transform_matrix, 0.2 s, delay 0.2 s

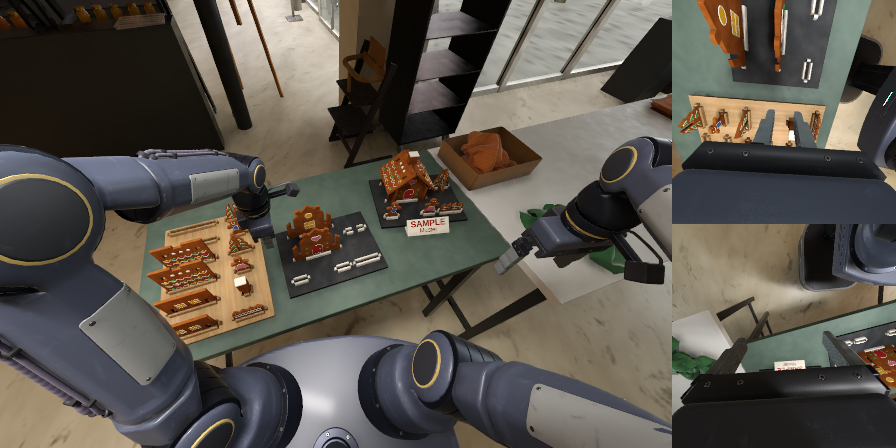R 215 -394 1119, 0 0 -100, 0 100 0, 110. L 413 121 994, 0 -1 -100, -98 -20 0, 26. Base. Camera 44 -9 1537, 59 -7 -81, -12 -99 0
right matrix: -1.000 0.000 -0.002 0.215 0.000 1.000 0.002 -0.394 0.002 0.002 -1.000 1.119; gripper: 0.110
left matrix: 0.202 -0.979 0.003 0.413 -0.979 -0.202 -0.007 0.121 0.007 -0.001 -1.000 0.994; gripper: 0.026
base: 0.000 0.000 0.000

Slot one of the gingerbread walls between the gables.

left matrix: 0.202 -0.979 -0.001 0.378 -0.979 -0.202 -0.003 0.218 0.003 0.001 -1.000 0.982
